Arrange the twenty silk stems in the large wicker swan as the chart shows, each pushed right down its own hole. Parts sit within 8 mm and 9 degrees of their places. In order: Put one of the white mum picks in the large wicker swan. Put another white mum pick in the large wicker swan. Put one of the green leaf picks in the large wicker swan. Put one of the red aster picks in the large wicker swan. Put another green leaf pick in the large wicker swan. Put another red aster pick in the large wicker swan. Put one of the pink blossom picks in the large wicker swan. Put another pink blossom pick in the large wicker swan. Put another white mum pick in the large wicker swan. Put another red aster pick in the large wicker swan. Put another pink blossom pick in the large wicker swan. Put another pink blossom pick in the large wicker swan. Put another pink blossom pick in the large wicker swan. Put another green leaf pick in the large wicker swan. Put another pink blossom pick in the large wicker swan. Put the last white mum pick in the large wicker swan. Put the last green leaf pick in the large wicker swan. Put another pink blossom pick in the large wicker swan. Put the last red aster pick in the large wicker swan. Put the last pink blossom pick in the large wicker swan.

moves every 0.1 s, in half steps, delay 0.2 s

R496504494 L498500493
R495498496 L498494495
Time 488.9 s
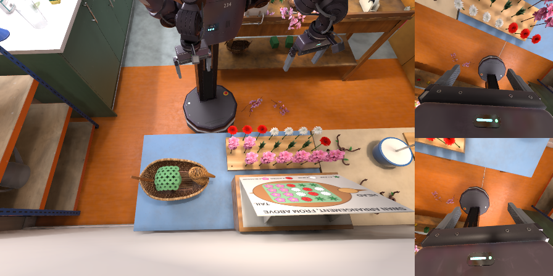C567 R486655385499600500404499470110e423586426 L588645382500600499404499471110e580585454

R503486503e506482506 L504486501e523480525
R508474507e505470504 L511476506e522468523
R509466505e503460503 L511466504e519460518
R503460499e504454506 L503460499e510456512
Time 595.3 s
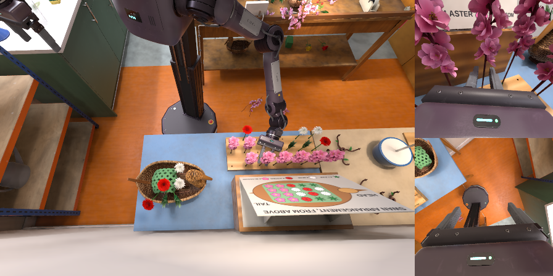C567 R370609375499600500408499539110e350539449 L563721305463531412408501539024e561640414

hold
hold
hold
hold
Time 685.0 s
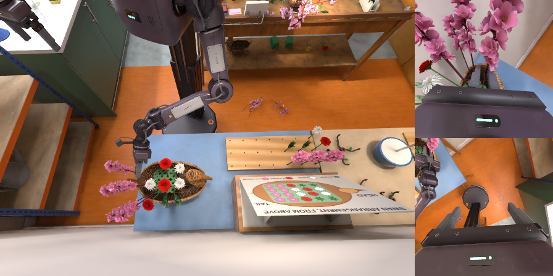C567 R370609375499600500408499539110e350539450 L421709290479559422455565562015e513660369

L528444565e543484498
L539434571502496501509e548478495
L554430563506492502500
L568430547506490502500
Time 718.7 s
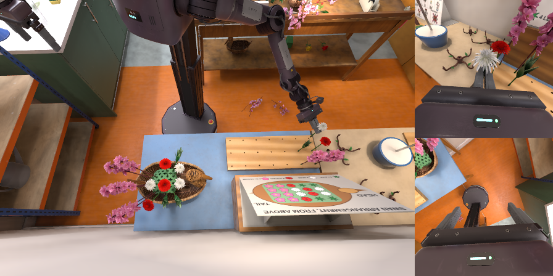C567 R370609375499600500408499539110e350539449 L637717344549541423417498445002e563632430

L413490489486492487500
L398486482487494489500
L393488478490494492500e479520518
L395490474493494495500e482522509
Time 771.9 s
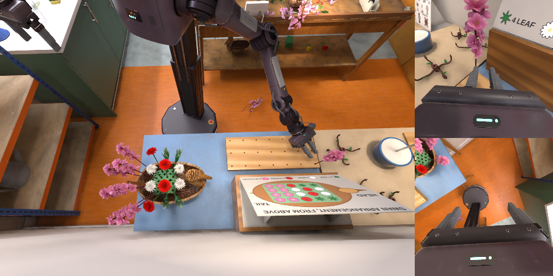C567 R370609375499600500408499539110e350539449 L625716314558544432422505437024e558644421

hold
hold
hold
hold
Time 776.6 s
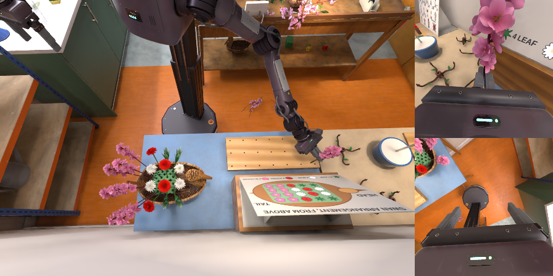C567 R370609375499600500408499539110e350539449 L625710307564543437427510432002e559642415

L388494499494508494500e488512515
L386494499493510495500e488512511
L386494501492514497500e489512509
L385492502491516497500e489514507
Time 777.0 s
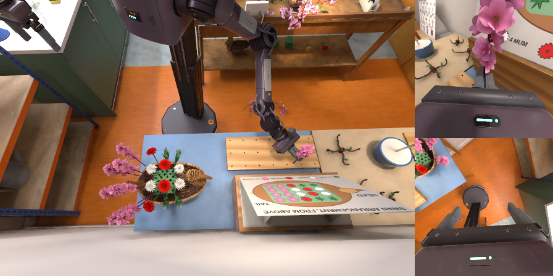C567 R370609375499600500408499539110e350539449 L601708307565536433425512434002e557645421

L386492505491516497500e487516506
L385492507492518497500e484516503
L385492509493520495500e482516504
L384494511491520495500e482520504
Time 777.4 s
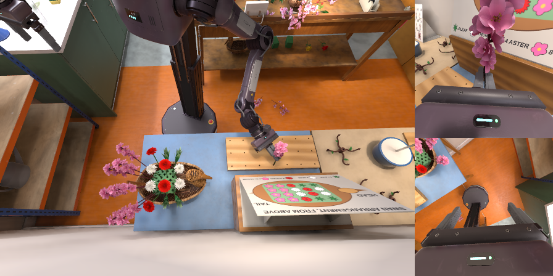C567 R370609375499600500408499539110e350539449 L575707307558531424419510442002e555648423

L385492513491522497500e482520504
L385492515491524497500e481518506
L386492518491524495500e480518504
L385492520491524495500e480518502
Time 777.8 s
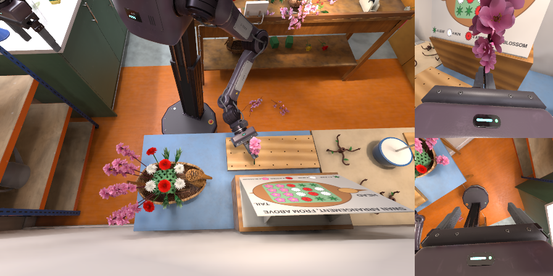C567 R370609375499600500408499539110e350539449 L550706309546525415411509455002e551651424

L385492521494526494500e482516502
L385492521494526494500e483514500
L385492521494528492500
L384492523495528490500
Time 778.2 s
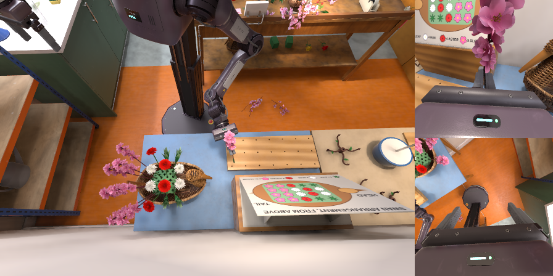C567 R370609375499600500408499539110e350539449 L525704313530518406405511472002e547655425

L386492524497528490500
L386490524497526490500
L385490526498524489500
L387490527498522487500e472522488
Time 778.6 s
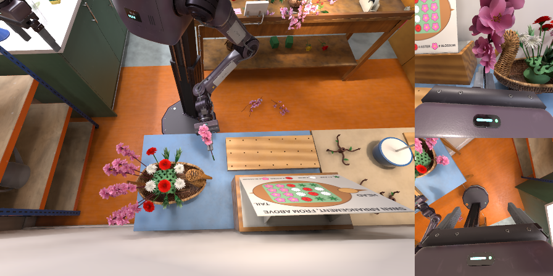C567 R370609375499600500408499539110e350539449 L499703317511514402402517491002e543658425

L388490525497520484500
L388488523497518484500
L390486519495512483500
L390488513493508483500
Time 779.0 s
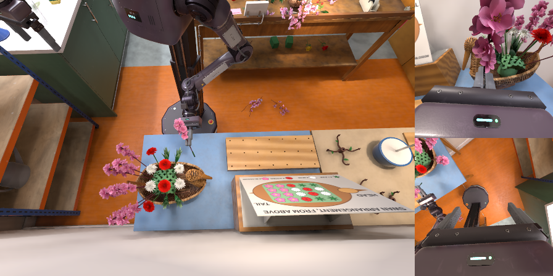C567 R370609375499600500408499539110e350539449 L474701323496512401404527507002e536663424

L391488503491502482500
L396490489489496483500
L401494474486490485500
L415496464485486488500
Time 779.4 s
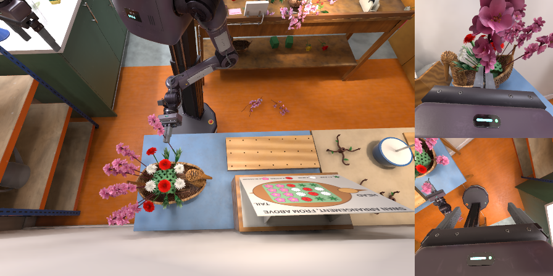C567 R370609375499600500408499539110e350539449 L450698325492508401409540510002e519670422

L438496464486486491500
L461498472491490495500
L484500486496494499500
hold
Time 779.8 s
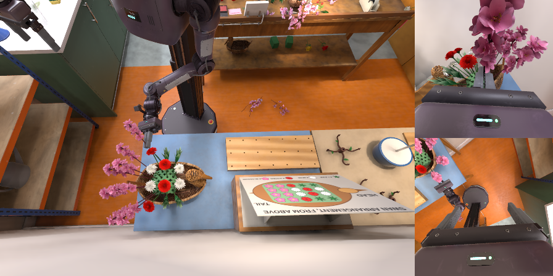C567 R369610375500600500408500539110e350539449 L431697318501497400413549497002e493674417

L506498502
hold
hold
hold
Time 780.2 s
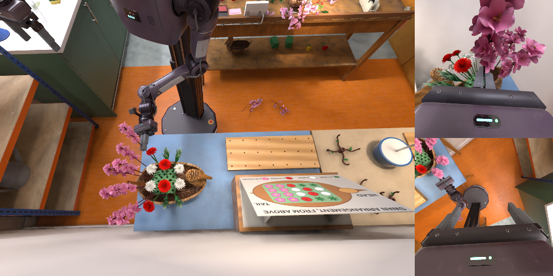C567 R370609376499600500408499539110e350539449 L428697316504495400414550494002e487673415

L503500499
L506502496
hold
hold
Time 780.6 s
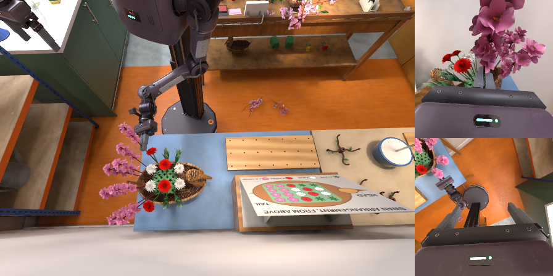C567 R369609375500600500408500539110e350539449 L428698316504495400414550494002e487673415

hold
hold
L503492480
L503486461
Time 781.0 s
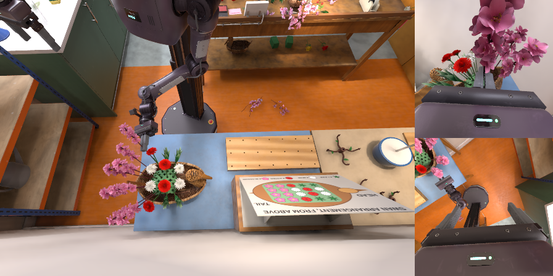C567 R370609376500600500408500539110e350539449 L428698315504495400414550494002e487674415

L504490457e497500465
L505496466
L508502477
L510508484
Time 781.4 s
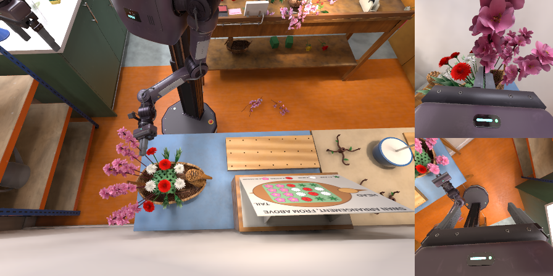C567 R369609376500600500408500539110e350539449 L429696308504495400414550494002e487674410

L515518486
L520524484
L523528483
L521526482
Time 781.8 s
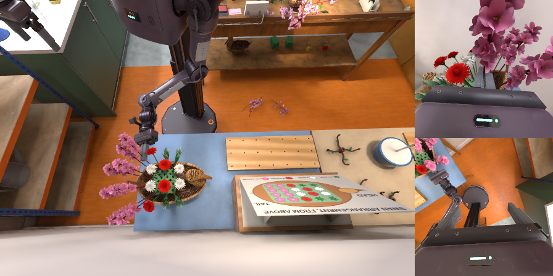C567 R370609376500600500408500539110e350539449 L430698304504495400413550494002e487673407

L515514488
hold
hold
hold
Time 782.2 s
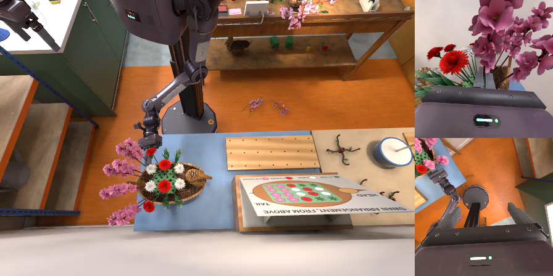C567 R369609375500600500408500539110e350539449 L433704300504496400413550494002e487673406

L504498501498500499515
L504498501498500499513
hold
hold
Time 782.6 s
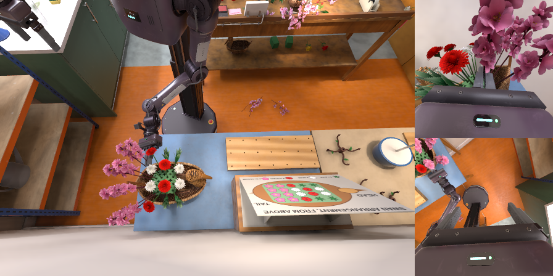C567 R369609376500600500408500539110e350539449 L433704300504496400413549495002e487673406

hold
hold
hold
hold
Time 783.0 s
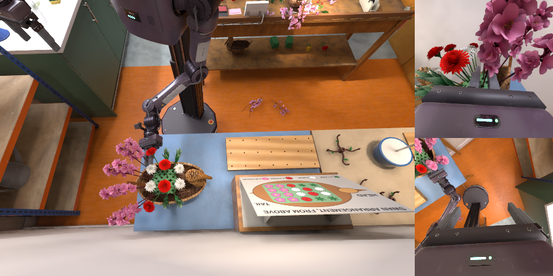C567 R370609376500600500408500539110e350539449 L434704300504495400413550494015e487673406

hold
hold
L501498503
hold
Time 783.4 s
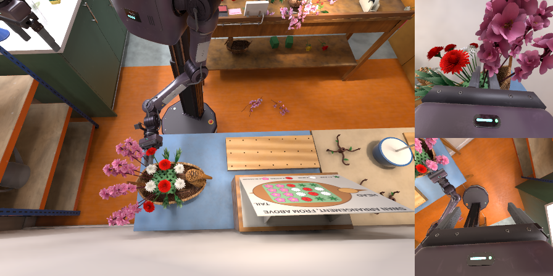C567 R370609375500600500408500539110e350539449 L434704300504495400413550494015e487673406

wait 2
L502498526
L501500553
L501500566502508501500
L501498564506516500500
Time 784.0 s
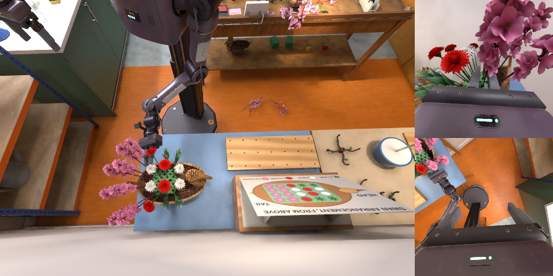C567 R369609375500600500408500539110e350539449 L433704302504495400413550494015e487673407

L501496553510524501500
L501492547510526501500
L503482558502514501500
L504474575496496501540
